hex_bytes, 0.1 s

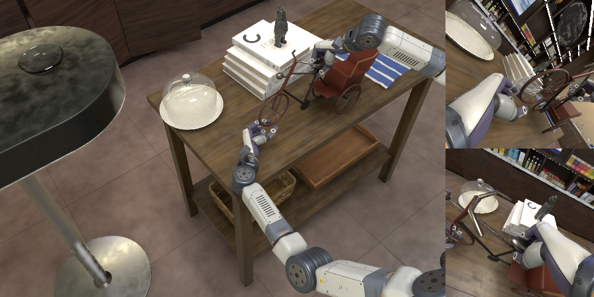R 241 858 1009, -23 97 -10, -56 -5 83, 0, tips 18 35 124, 24 52 125, 5 47 121, -12 48 122, -28 50 110. L 89 978 896, 81 -1 59, 59 -1 -81, 9, tips 16 -29 125, 15 -64 126, 6 -43 68, -9 -40 61, -22 -40 55. Base. Camera 1064, -5 77 64, 100 7 0

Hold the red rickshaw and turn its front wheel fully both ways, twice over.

800800800800800800FFF7F480180C8008008008067F37F98008008008008008008A77FE73C802740805E58800800800800800800800800800800800800800800800800800800
